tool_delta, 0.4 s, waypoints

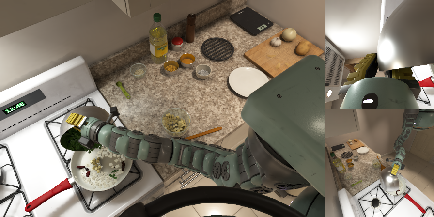R -299 653 379, -87 19 46, 22 98 2, 1. Camera 935, -2 84 55, 100 2 0

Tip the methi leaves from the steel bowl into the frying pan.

R476507479523497489499
